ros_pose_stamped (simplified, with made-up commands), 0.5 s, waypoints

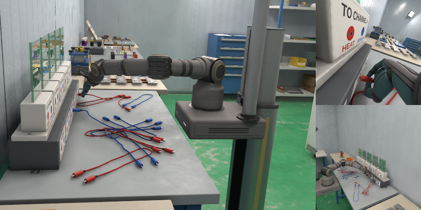R 592 -225 32, 47 -10 -88, -13 -99 4, 0, tips 9 29 89, 16 47 91, 5 38 53. Base. Camera 496 1406 439, -15 -95 -26, -99 15 5
pose: {position: {x: 0.5920, y: -0.2254, z: 0.0323}, orientation: {x: 0.967, y: -0.061, z: 0.244, w: 0.034}}
gripper: {position: 0.0004}
thumb: {thumb_x: 0.0091, thumb_y: 0.0294, thumb_z: 0.0894}
index: {index_x: 0.0156, index_y: 0.0468, index_z: 0.0914}
middle: {middle_x: 0.0054, middle_y: 0.0380, middle_z: 0.0529}
base: {forward: 0.0000, left: 0.0000, turn_left: 0.000}

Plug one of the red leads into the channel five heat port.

pose: {position: {x: 0.5968, y: -0.2212, z: 0.0312}, orientation: {x: 0.966, y: -0.080, z: 0.245, w: -0.010}}
gripper: {position: 0.0000}
thumb: {thumb_x: 0.0176, thumb_y: 0.0476, thumb_z: 0.0792}
index: {index_x: 0.0196, index_y: 0.0288, index_z: 0.0787}
middle: {middle_x: 0.0054, middle_y: 0.0380, middle_z: 0.0530}
base: {forward: -0.0001, left: 0.0001, turn_left: 0.000}
